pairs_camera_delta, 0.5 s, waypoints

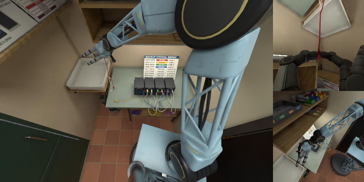R -271 -297 745, -52 -12 85, -73 57 -37, 6, tips 0 -15 156, 30 126 156, 0 14 161, -30 126 155. Base. Camera 1000, 0 -55 -83

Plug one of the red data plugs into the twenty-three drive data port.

position x=+104 y=+138 z=+90 rotation rx=-1.3 ry=+2.2 rz=+1.8 grip=-6 thumb thumb_x=+0 thumb_y=+15 thumb_z=-10 index index_x=+0 index_y=+0 index_z=+0 middle middle_x=+0 middle_y=-25 middle_z=-18 ring ring_x=+0 ring_y=+0 ring_z=+1 | base forward=+0 left=+0 turn_left=+0.0
